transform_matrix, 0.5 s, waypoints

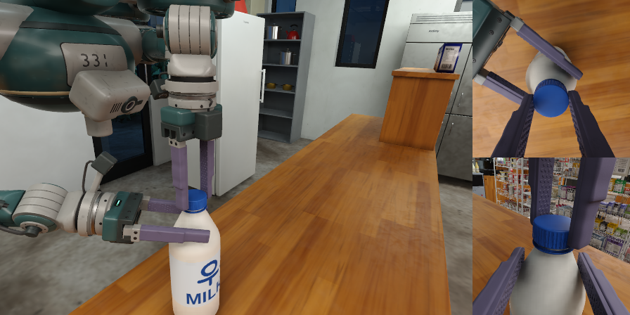R 411 -32 1131, 74 65 -16, 66 -75 1, 61. L 404 -39 1181, 0 0 -100, 9 100 0, 39. Camera 656 -317 1387, -50 79 -36, 83 55 3
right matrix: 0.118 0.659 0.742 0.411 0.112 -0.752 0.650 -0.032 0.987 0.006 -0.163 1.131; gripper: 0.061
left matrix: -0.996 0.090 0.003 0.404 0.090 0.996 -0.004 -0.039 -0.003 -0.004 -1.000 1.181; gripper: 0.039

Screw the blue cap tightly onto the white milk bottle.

right matrix: 0.124 0.679 0.724 0.409 0.117 -0.734 0.669 -0.032 0.985 0.002 -0.171 1.129; gripper: 0.080
left matrix: -0.992 0.125 0.001 0.402 0.125 0.992 0.004 -0.038 0.000 0.004 -1.000 1.179; gripper: 0.060
